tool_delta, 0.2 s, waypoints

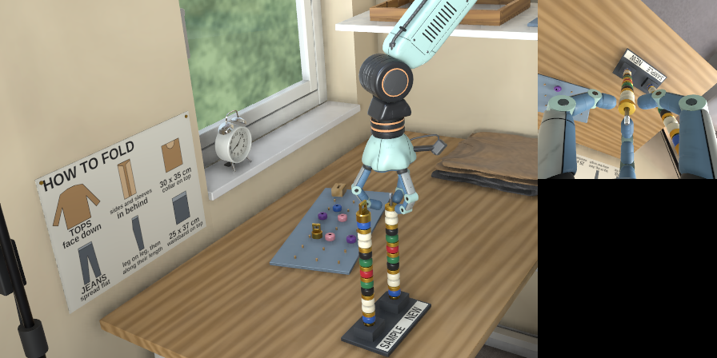R 168 591 1168, 0 100 0, -55 0 -84, 34, tips 0 -25 133, 22 12 132, -22 13 132. Base. Camera 817, -4 40 92, 99 10 0

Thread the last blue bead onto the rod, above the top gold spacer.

R500496470500500500501t500500501i501500500m500500500 B500500500
